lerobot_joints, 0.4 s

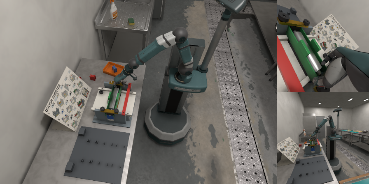R joints 71 13 117 13 -2, 246 -487 191, -2 -1 -100, 35 -94 0, 29, tips 16 16 124, 15 77 125, 6 44 74. Torso joints 645. Base. Camera 1099 -242 1305, -59 -7 -80, -14 99 2
{"j1.pos": 70.6, "j2.pos": 13.2, "j3.pos": 117.2, "j4.pos": 12.6, "j5.pos": -1.7, "grip.pos": 30, "thumb_x.pos": 15.7, "thumb_y.pos": 16.2, "thumb_z.pos": 124.1, "index_x.pos": 15.4, "index_y.pos": 77.1, "index_z.pos": 125.2, "middle_x.pos": 6.4, "middle_y.pos": 43.7, "middle_z.pos": 73.9, "t1.pos": 645.4, "forward.pos": 0.0, "left.pos": 0.0, "turn_left.pos": 0.0}

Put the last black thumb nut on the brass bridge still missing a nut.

{"j1.pos": 71.8, "j2.pos": 23.4, "j3.pos": 102.6, "j4.pos": 17.1, "j5.pos": -1.6, "grip.pos": 30, "thumb_x.pos": 15.4, "thumb_y.pos": 16.1, "thumb_z.pos": 124.0, "index_x.pos": 15.4, "index_y.pos": 77.3, "index_z.pos": 125.2, "middle_x.pos": 6.5, "middle_y.pos": 43.8, "middle_z.pos": 73.6, "t1.pos": 645.4, "forward.pos": 0.2, "left.pos": 0.0, "turn_left.pos": 0.0}
